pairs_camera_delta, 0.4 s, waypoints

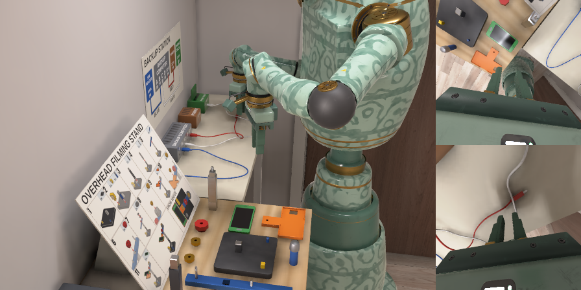R 87 -130 1942, 1 89 46, 49 -41 77, 18. L 105 3 1351, 1 88 47, -19 -46 87, 28. Base. Camera 846, -1 -88 -47

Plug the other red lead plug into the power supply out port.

R: position x=+18 y=-3 z=+18 rotation rx=+0.5 ry=+2.2 rz=+0.7 | L: position x=+0 y=+0 z=+0 | base forward=+0 left=+0 turn_left=+0.0
